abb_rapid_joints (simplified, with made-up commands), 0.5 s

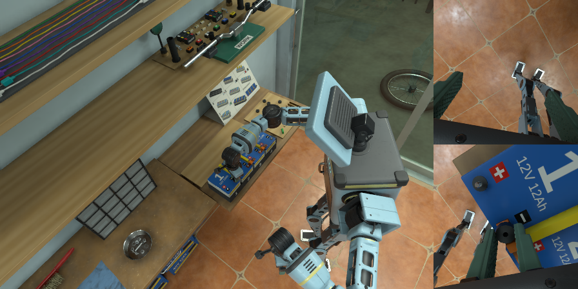R joints 95 11 -90 68 88 -88 -164, 530 -45 129, 0 0 -100, 65 -76 0, 23. L joints 115 81 -94 126 100 -99 -125, 312 381 230, 0 0 -100, 15 -99 0, 104. Torso joints 518. Base. Camera 357 728 1474, 17 -59 -79, -98 -10 -14
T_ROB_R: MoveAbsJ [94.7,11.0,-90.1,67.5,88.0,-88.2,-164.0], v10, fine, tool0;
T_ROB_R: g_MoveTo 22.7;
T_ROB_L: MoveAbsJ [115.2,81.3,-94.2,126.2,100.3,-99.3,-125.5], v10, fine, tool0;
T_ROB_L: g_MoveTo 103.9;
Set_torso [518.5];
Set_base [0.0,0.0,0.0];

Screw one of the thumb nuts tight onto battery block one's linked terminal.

T_ROB_R: MoveAbsJ [94.9,11.0,-90.7,67.6,88.3,-87.8,-139.4], v10, fine, tool0;
T_ROB_R: g_MoveTo 0.0;
Set_base [0.1,0.0,0.0];
